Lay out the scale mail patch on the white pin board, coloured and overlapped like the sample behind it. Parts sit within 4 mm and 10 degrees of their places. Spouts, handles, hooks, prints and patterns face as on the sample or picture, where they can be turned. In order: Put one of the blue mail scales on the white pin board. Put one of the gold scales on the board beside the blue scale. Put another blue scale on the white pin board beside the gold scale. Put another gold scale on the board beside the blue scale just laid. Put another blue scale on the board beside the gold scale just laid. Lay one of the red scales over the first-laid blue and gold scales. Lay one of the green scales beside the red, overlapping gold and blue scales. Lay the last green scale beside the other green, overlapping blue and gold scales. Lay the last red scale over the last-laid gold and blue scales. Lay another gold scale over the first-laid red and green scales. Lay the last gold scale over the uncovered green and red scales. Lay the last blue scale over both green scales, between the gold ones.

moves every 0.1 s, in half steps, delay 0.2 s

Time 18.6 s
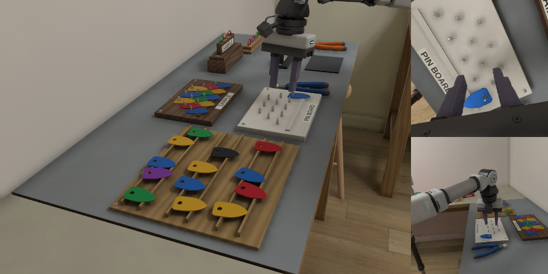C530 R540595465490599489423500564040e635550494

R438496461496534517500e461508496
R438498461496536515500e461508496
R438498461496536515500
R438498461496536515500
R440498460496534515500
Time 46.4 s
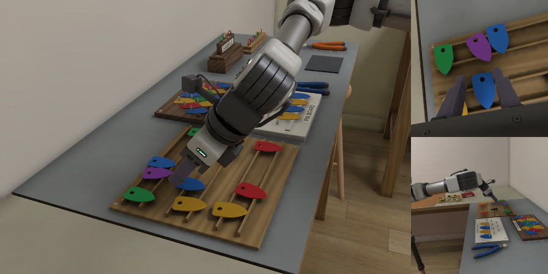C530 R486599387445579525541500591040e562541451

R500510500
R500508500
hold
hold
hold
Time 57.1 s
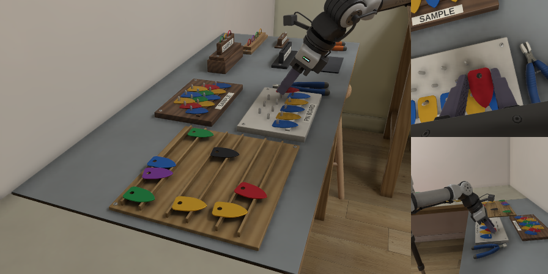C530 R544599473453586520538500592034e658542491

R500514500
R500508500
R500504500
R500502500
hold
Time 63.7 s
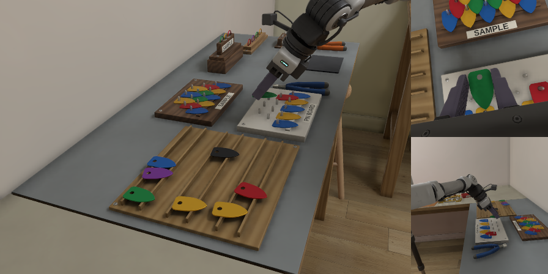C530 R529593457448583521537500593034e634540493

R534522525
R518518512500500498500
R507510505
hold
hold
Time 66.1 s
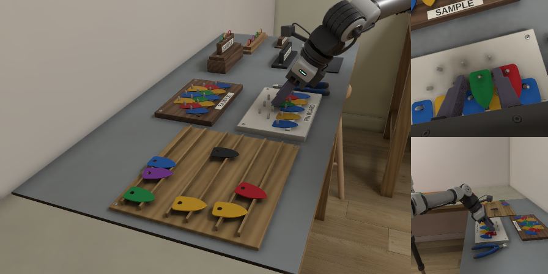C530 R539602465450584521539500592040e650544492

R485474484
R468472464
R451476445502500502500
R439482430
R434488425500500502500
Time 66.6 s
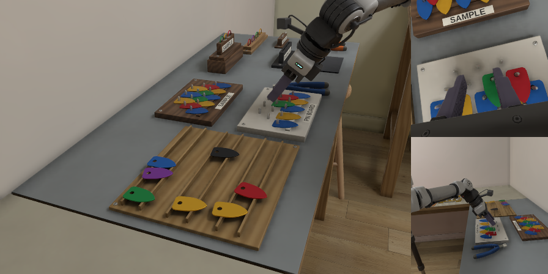C530 R535596460450584521539500592040e645541493

R432490421501502504500
R429492419
R429494419
R429496419502500502500
R429498419503500504500
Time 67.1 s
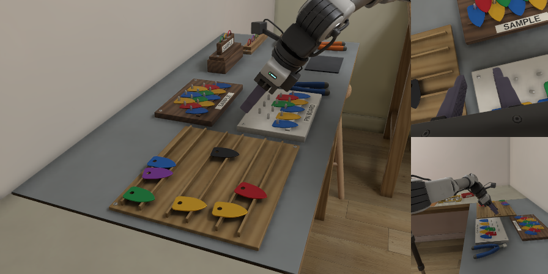C530 R517593439448583523540500592040e617539490

R429500419
R429500419501500504500
R429500419
R429502419
R429504419501500504500
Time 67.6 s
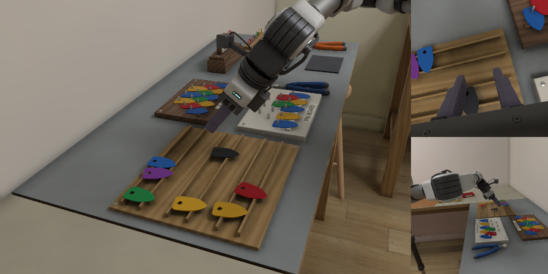C530 R499593418446581524540500591040e589539478

R431504419
R431504419503500504500
R432506421
R430508421
R435510427501500504500
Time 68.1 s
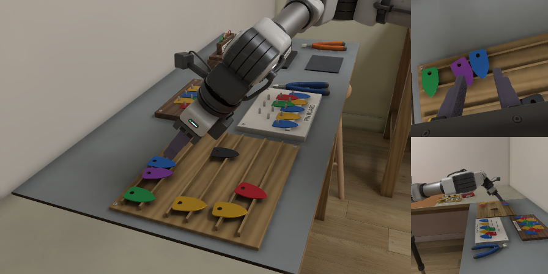C530 R481594397445580525541499591040e567541459

R444514436
R458516452
R471516468500500502500
R485512484
R495506495
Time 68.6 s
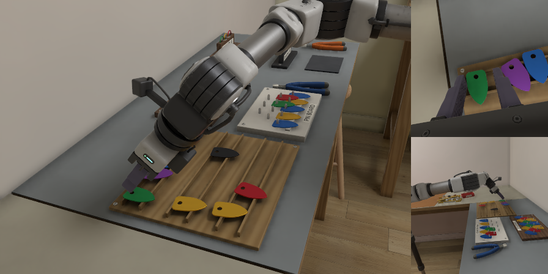C530 R467597381444579526541500591040e555544439

hold
R500500500
hold
R498504500
R498512502
R498516502
R498516502
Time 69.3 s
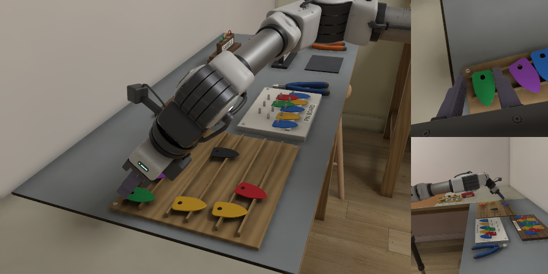C530 R465599379443578526541500591040e554545436

R500512500
R500510500
R500506500
hold
hold
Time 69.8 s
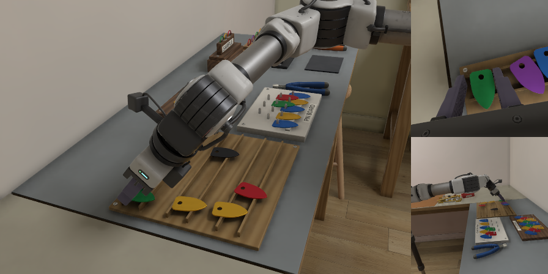C530 R465602379443578526541500591040e554547436

hold
R500500500500502500491
hold
hold
hold
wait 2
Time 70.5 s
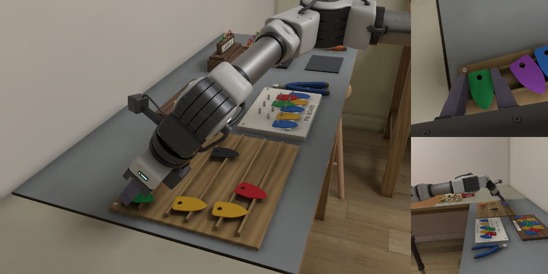C530 R465603380443578526542500591034e554548436

R500496500500500500496
R500488500
R507478505
R516472516
R531470534e523474545
R548474553498498498500e537474569
R563480568e549474584
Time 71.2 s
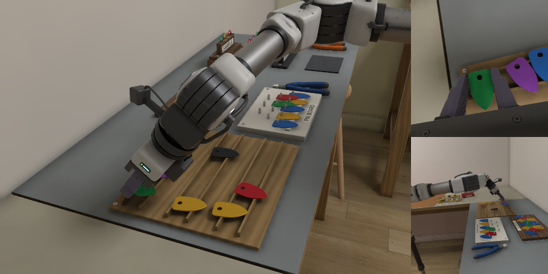C530 R467599381443578526542500591034e555545438

R572486576e555482585
R574488578499500496500
R575490580
R575494580
R577496580500498498500
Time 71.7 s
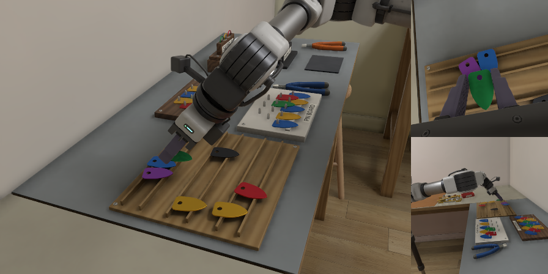C530 R482594398444579525541500591034e567540458

R577498580499498496500
R575498580
R575500580
R575502580498500498500
R575502580497500496500
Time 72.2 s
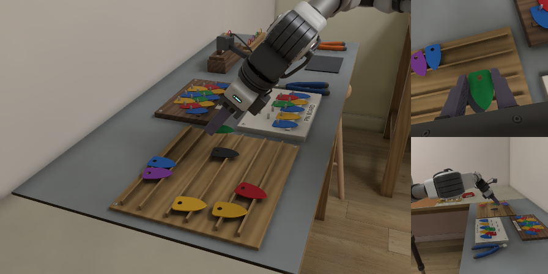C530 R502592419445580523539500592034e589538478

R575504580
R574506578500498498500
R574510578500498498500e623500526
R569512573
R560514564499500496500
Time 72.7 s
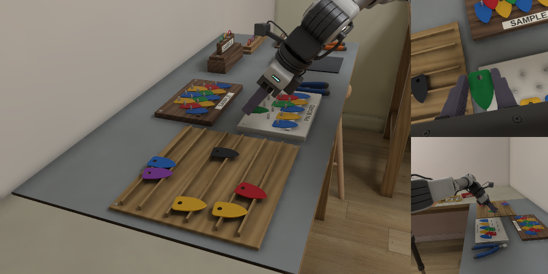C530 R522593440446581522539501592034e618539490

R546516548
R529518530
R514516514
R505508505
hold
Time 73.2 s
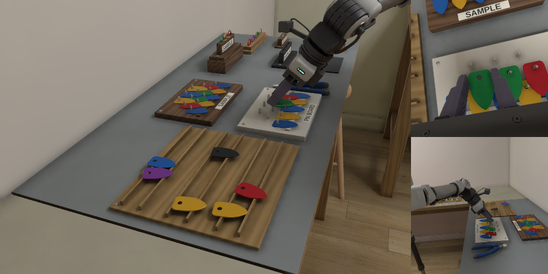C530 R535597454448582521538500592034e641540493

hold
R499504504
R499508508500502498500
R499514506
R498518502500502500500
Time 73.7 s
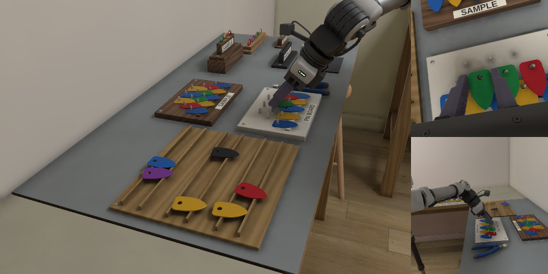C530 R536599455448583522539500592034e642541493

R500518500
R500512500
hold
hold
hold
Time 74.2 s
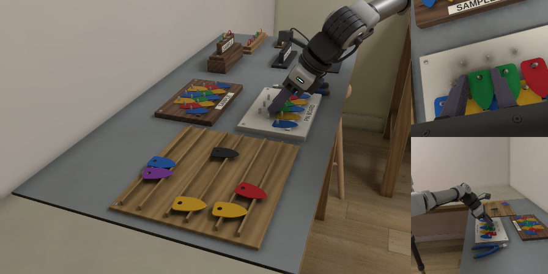C530 R536602456448583522540500592034e641543493

R500500502500500500510
R500500502500500500506
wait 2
R500496498
R500488498
R499480492
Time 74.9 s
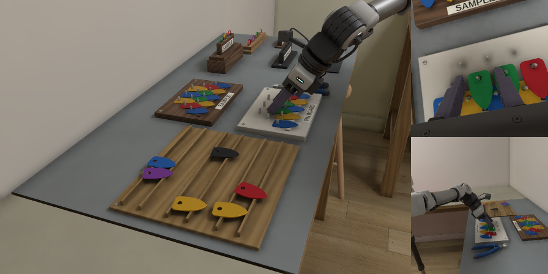C530 R536602456448583522540500592041e642543493

R495472481500502500500
R486470458500504500500
R478474433500504500500
R473480413502506500500
R470486403502506502500
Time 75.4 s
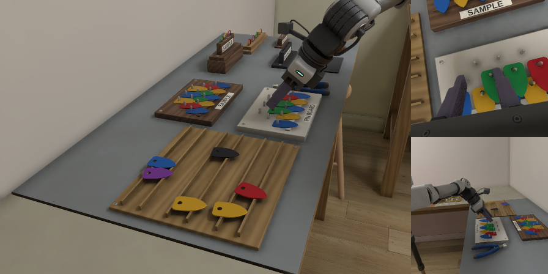C530 R534596450449583523541500591040e637540493

R467490400500506502500
R467494400500506502500
R467496398500506500500e375482450
R469498397500506500500
R469500399500506502500
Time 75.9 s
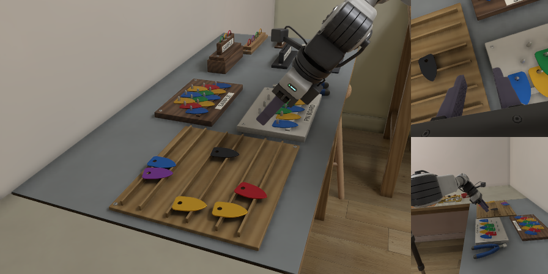C530 R526593424449582527546500589040e607537487

R469504399500506502500
R467506400500506500500
R469508399500506500500
R472512407502506502500
R474514419502506502500
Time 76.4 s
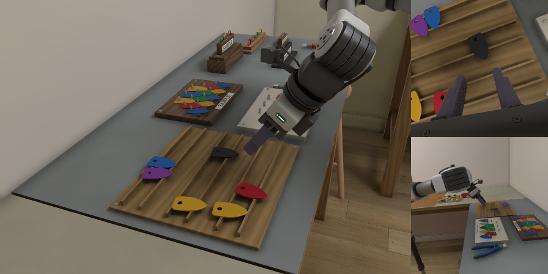C530 R518594398450582530551500586040e578535469

R481516438
R488518461498502500500
R493514479
R497508492500500500500
R500502498
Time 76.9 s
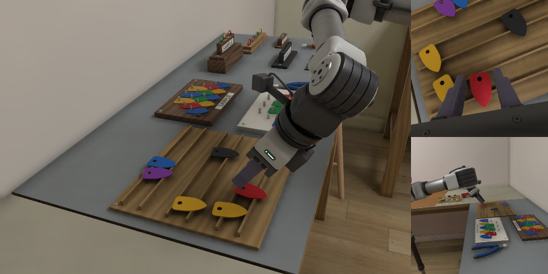C530 R513598381451581532555500584040e562537451

hold
hold
R500508502498500500500
R498516502
R498520502
R500516500
